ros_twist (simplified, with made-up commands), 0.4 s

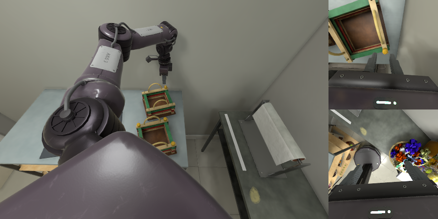R 381 -342 415, 0 0 -100, 0 -100 0, 110. L 522 557 163, 1 0 -100, 69 72 1, 32. Base. Head 50 52. Camera 105 58 696, 39 47 -79, 77 -64 0

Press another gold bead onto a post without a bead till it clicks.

right_twist: {linear: {x: -0.003, y: 0.001, z: 0.001}, angular: {x: 0.00, y: 0.00, z: 0.00}}
right_gripper: {position: 0.110}
left_twist: {linear: {x: -0.229, y: 0.023, z: 0.018}, angular: {x: 0.00, y: 0.00, z: 0.00}}
left_gripper: {position: 0.032}
cmd_vel: {linear: {x: 0.000, y: 0.000}, angular: {z: 0.000}}
head: {pan: 0.00, tilt: 0.00}
